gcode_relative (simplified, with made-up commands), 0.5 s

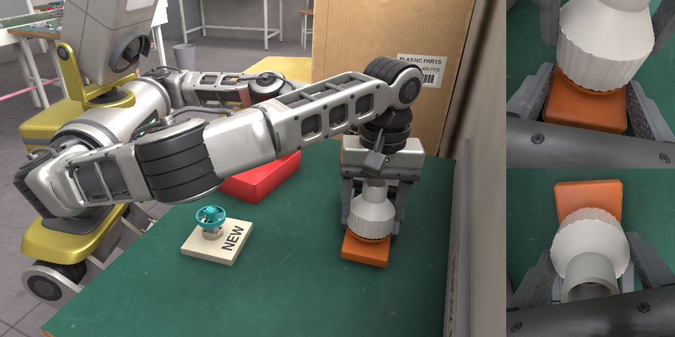R 553 -162 925, 0 0 -100, -100 2 0, 69. L 557 -142 877, -19 -89 -42, -98 21 0, 71. Base. Camera 458 -662 1296, -16 84 -51, 99 16 -4

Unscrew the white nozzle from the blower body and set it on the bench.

T1 G91 G1 X-0.2 Y0.0 Z0.1 A-0.2 B0.3 C57.5 S60.0
T2 G91 G1 X0.0 Y0.0 Z0.0 A0.0 B0.0 C0.0 S57.4
